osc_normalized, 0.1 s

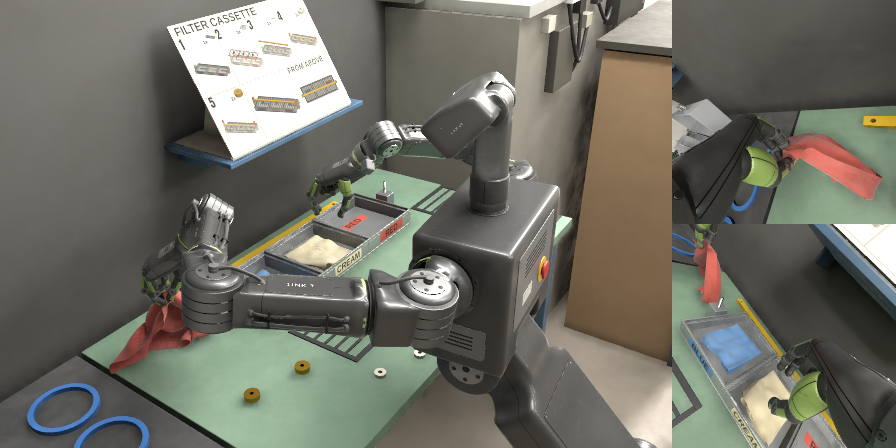R 465 -186 184, 14 5 -99, 93 33 15, 40, tips 15 20 125, 24 75 126, 6 74 126, -10 40 66, -22 39 60. L 602 225 147, 5 4 -100, -82 -57 -7, 0, tips 16 -43 122, 24 -57 124, 5 -56 124, -10 -43 56, -22 -42 51. Base. Camera -305 994 915, 47 -74 -48, -86 -52 -5

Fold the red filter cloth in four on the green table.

[0.000, 0.000, 0.000, 0.000, 0.000, 0.000, 0.18, 0.000, 0.000, 0.000, 0.000, 0.000, 0.000, 0.000, 0.000, 0.000, 0.000, 0.000, 0.000, 0.000, 0.000, 0.000, -0.021, -0.007, 0.082, 0.007, -0.027, -0.070, 1.00, 0.000, 0.000, 0.000, 0.000, 0.000, 0.000, 0.000, 0.000, 0.000, 0.000, 0.000, 0.000, 0.000, 0.000, 0.000, 0.000, 0.000, 0.000]
